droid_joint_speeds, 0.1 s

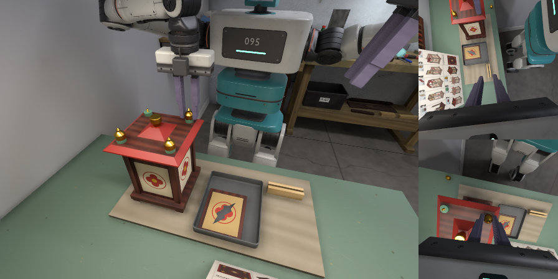R joints 110 30 -90 101 -71 97 -117, 422 -101 271, 0 0 -100, -16 99 0, 25. L joints 138 62 -101 101 -49 102 -36, 374 258 410, 3 -31 -95, -99 -11 0, 28. Torso joints 370. Base. Camera 840 122 552, -73 -28 -62, -37 93 1

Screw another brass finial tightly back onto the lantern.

[0.14, -0.02, -0.19, -0.03, 0.11, -0.11, 2.14, 0.85, 0.00, -0.01, 0.00, -0.01, 0.00, 0.00, 0.00, 0.78, -0.001, 0.000, 0.000, 0.00]
